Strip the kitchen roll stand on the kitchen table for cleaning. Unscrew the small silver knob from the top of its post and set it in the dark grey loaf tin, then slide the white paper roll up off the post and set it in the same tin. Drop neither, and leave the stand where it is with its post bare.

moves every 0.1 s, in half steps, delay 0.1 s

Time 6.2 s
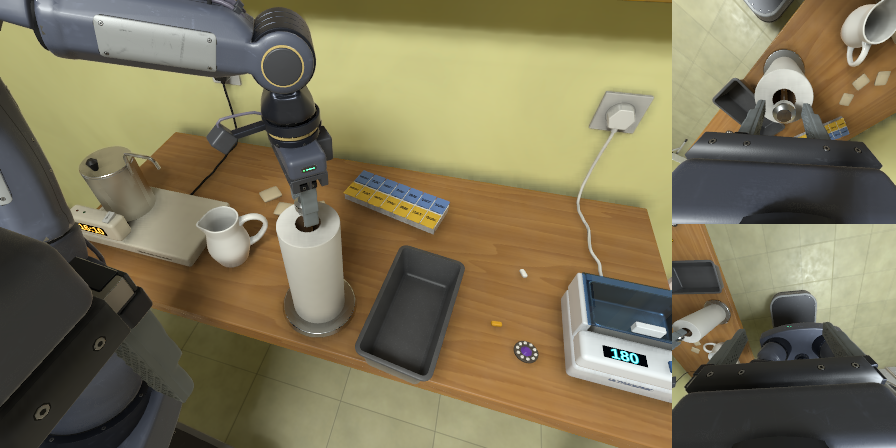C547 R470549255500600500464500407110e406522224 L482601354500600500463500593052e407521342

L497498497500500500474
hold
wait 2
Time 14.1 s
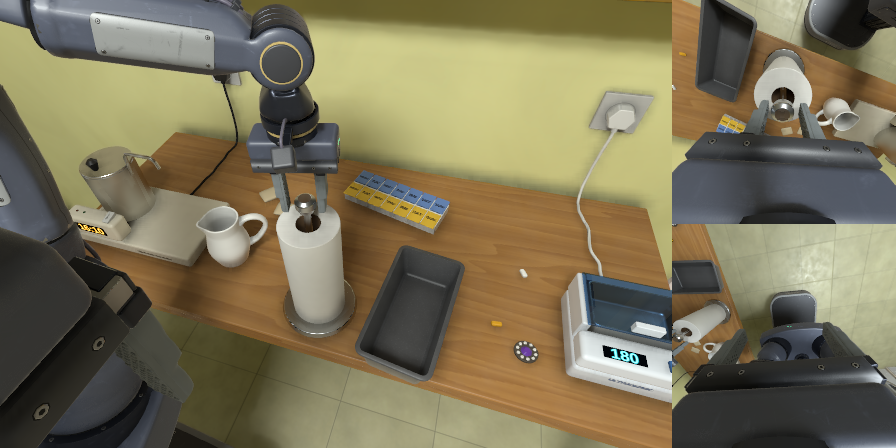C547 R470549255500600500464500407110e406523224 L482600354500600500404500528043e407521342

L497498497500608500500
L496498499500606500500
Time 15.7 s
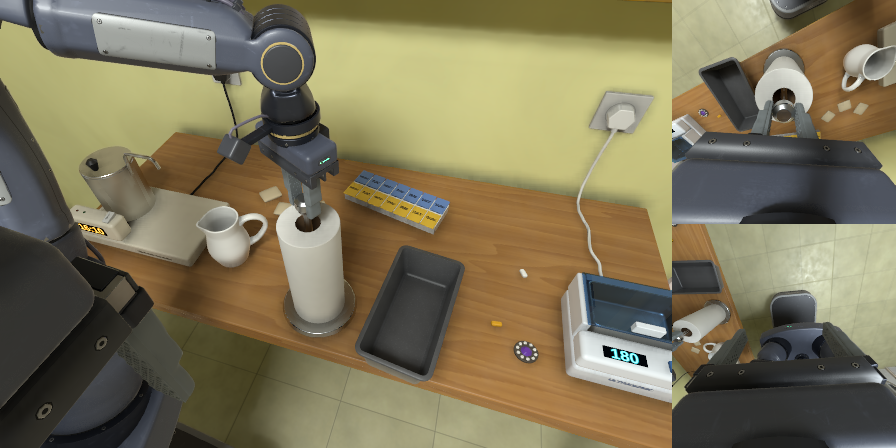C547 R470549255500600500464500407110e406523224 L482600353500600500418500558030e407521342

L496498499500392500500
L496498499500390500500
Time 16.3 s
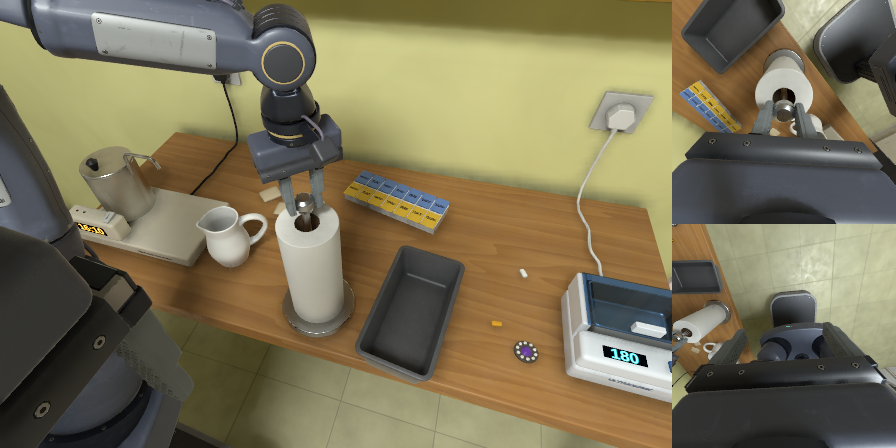C547 R470549255500600500464500407110e406522224 L482600354500600500419500441030e407521341

L497498497500390500500
L497498497500388500500
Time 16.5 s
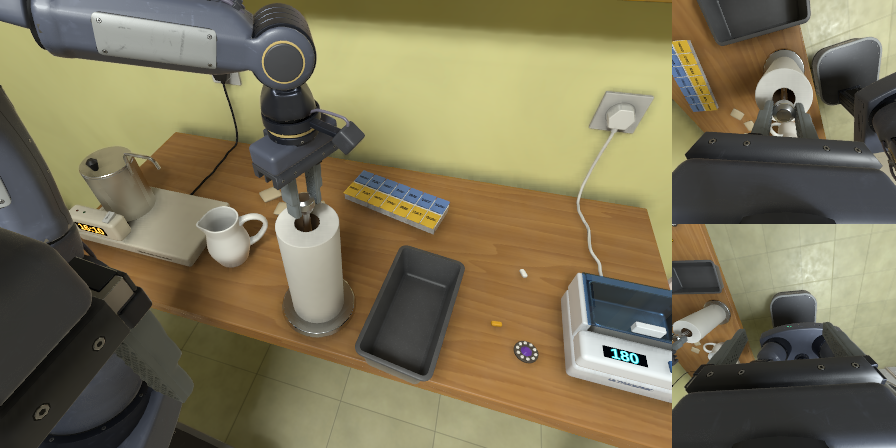C547 R470549255500600500464500407110e406522224 L482600354500600500460500408030e407520340

L497496497500390500500
L497496497500392500500
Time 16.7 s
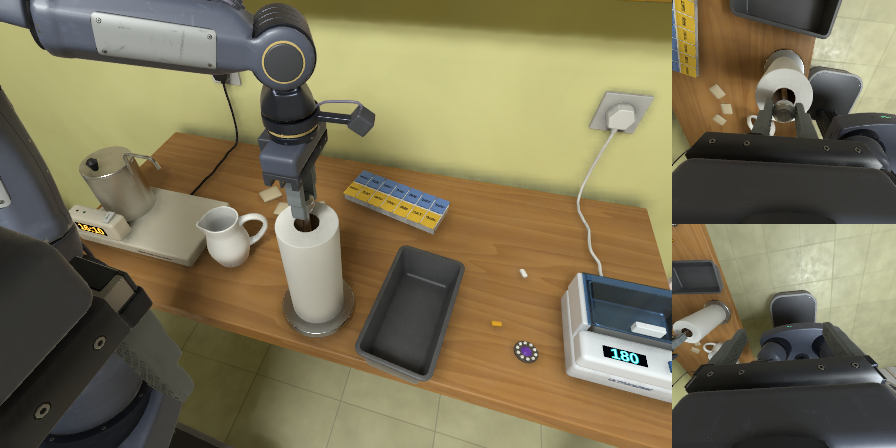C547 R470549255500600500464500407110e406522224 L482600354500600500490500401030e407520340

L499496499499392499500
L499496499499390499500
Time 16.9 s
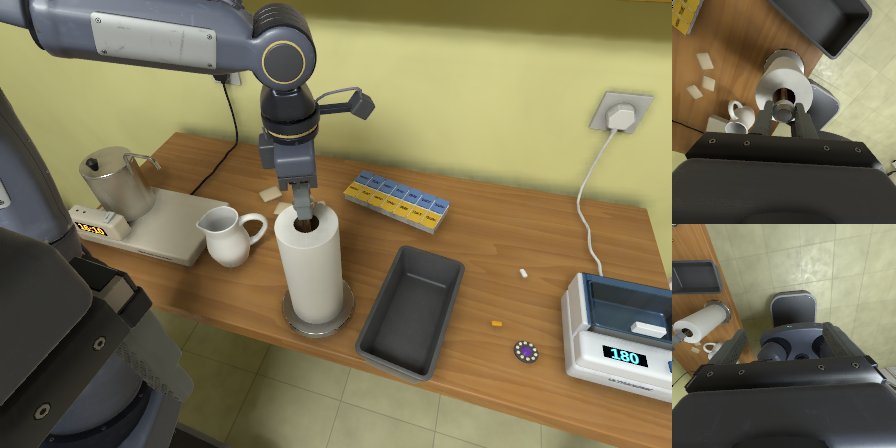C547 R470549255500600500464500407110e406523224 L482600353500600500531500405030e407520339

L499496499500392500500
L499496499500390500500
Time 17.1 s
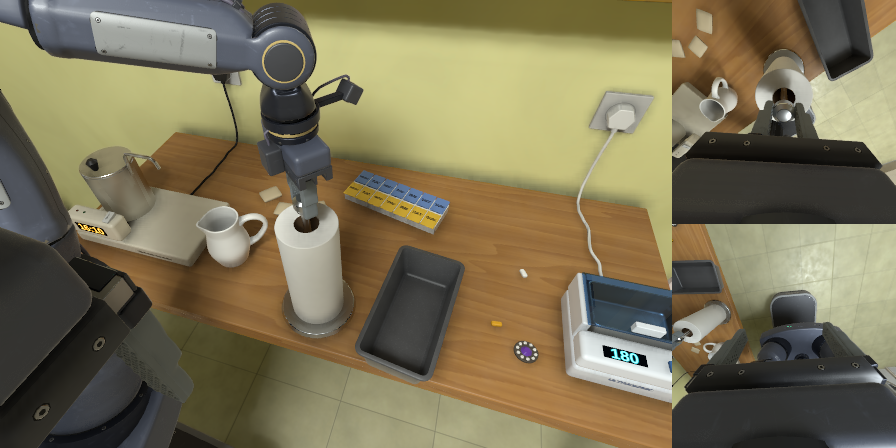C547 R470549255500600500464500407110e406523224 L482599353500600500566500425030e407520339

L497496500500388500500
L497496500500388500500
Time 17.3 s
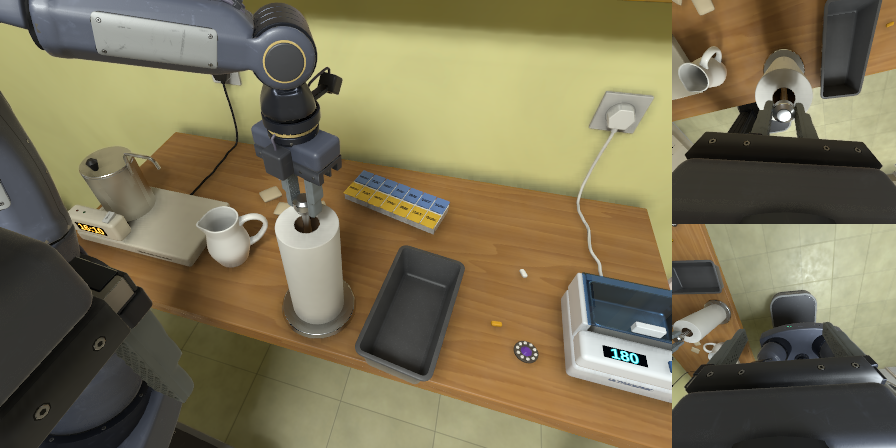C547 R470549255500600500464500407110e406523224 L482599353500600500595500469030e408520338

L497496500500390500500
L499496499501392499500
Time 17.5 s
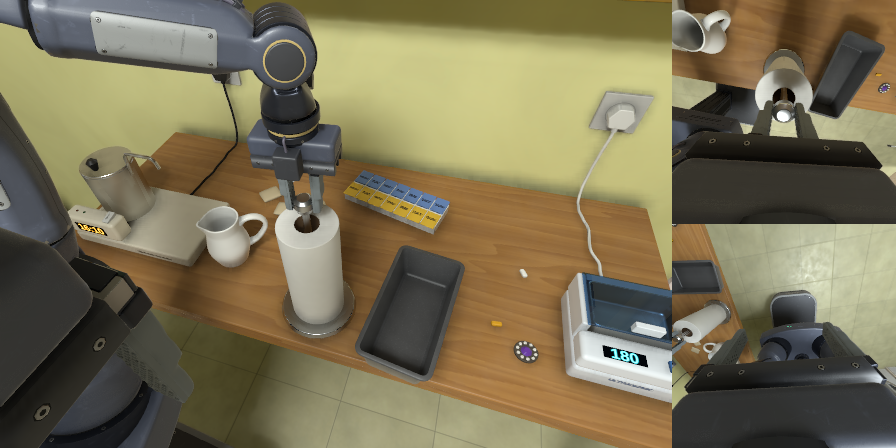C547 R470549255500600500464500407110e406523224 L482599354500600500600500509030e408520338

L499496499501390499500
L497496497499390499500
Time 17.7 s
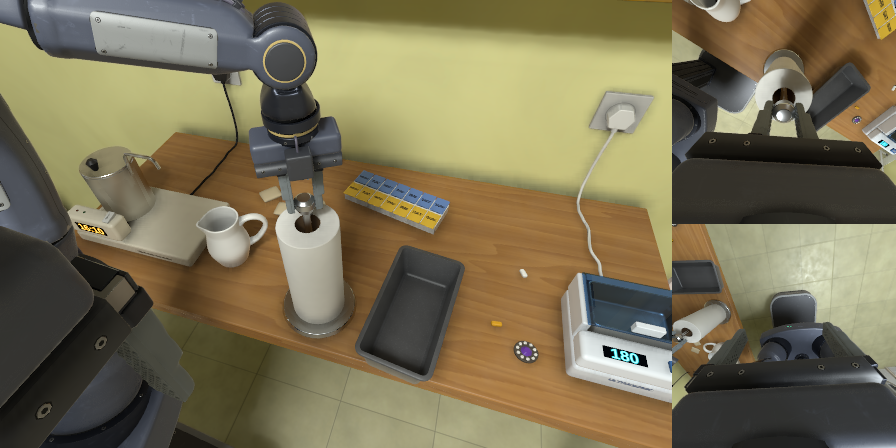C547 R470549255500600500464500407110e406523224 L482599354500600500592500540030e408520338

L496496499499392499500
L496496499500390500500
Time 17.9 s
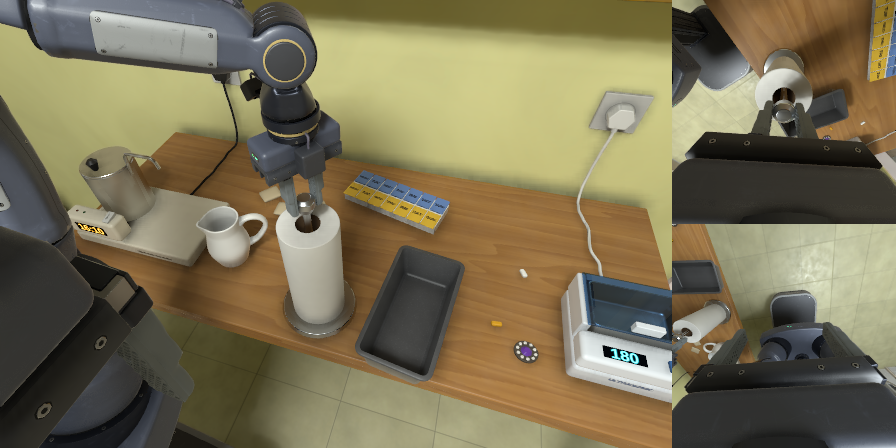C547 R470549255500600500464500407110e406523224 L482599353500600500568500574030e408520337

L497496500500390500500
L499496499500392500500
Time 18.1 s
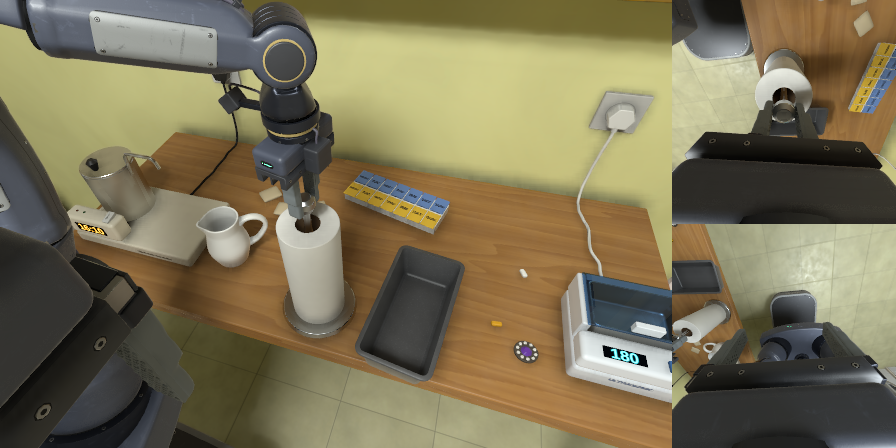C547 R470549255500600500464500407110e406522224 L482599354500600500523500597030e408519337

L499496499500426500500
hold
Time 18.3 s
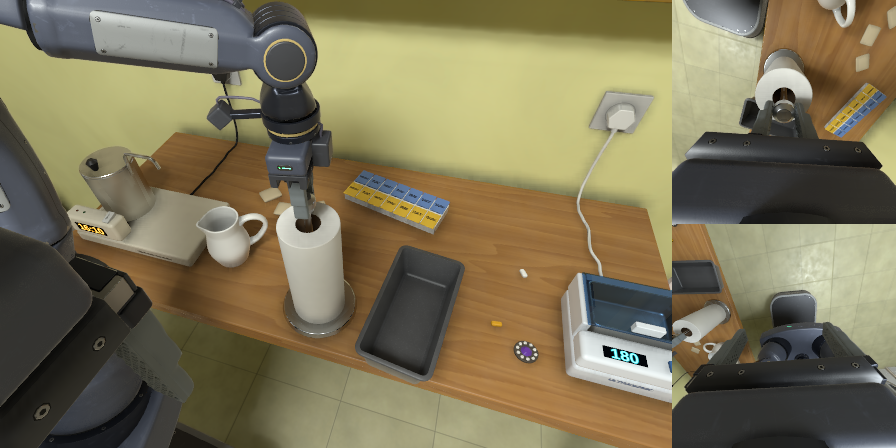C547 R470549255500600500464500407110e406523224 L482599353500600500502500600030e408519337

L497496500500496500500
hold
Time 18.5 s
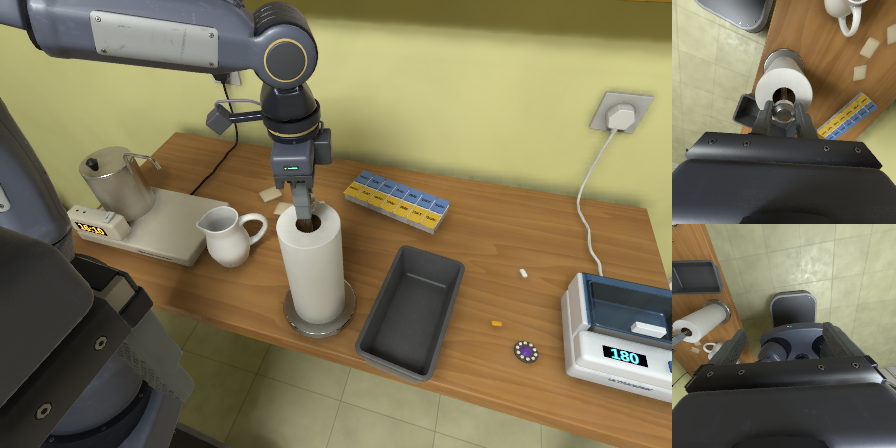C547 R470549255500600500464500407110e406523224 L482599354500600500500500600030e408519337

L496496499500500500513
hold
hold
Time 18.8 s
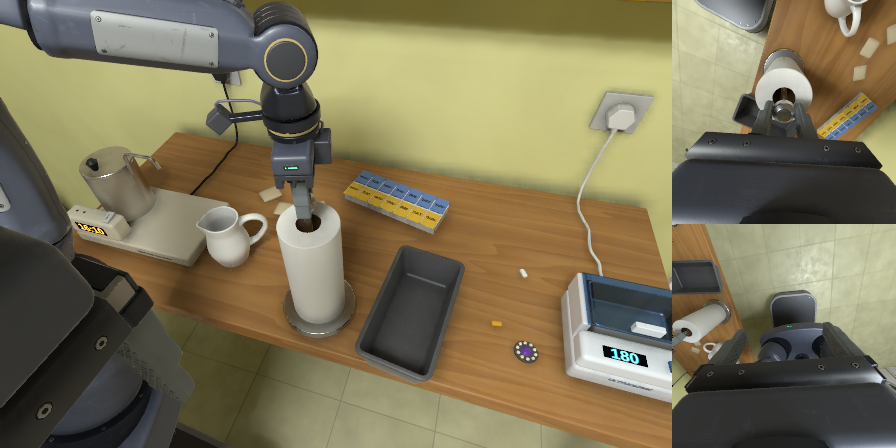C547 R470549255500600500464500407110e406523224 L482599354500600500500500600037e408519337

hold
L497498497500502500500
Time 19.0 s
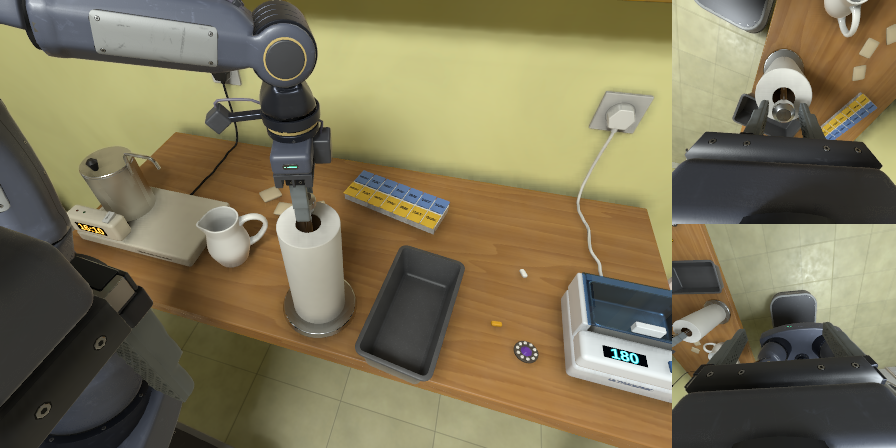C547 R470549255500600500464500407110e406523224 L482599354500600500501500600043e408519337

L499498499500536500500
L497500500501582499500
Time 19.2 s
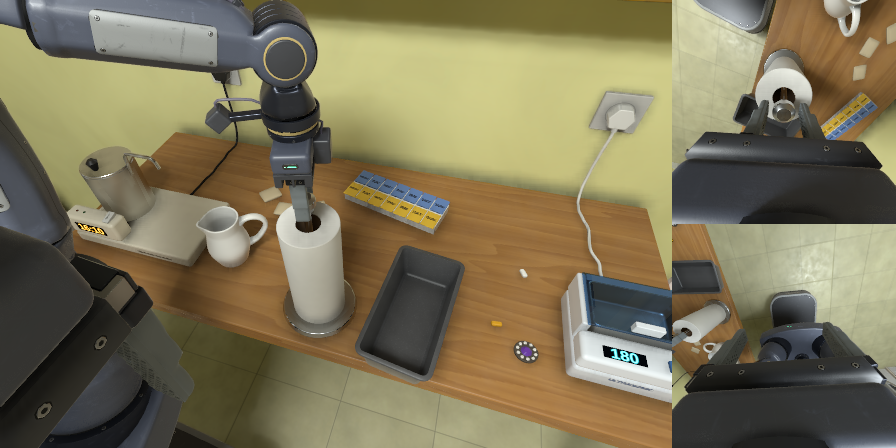C547 R470549255500600500464500407110e406523224 L482599354500600500511500599043e408519337

L496500499501606499500
L497498497500610500500
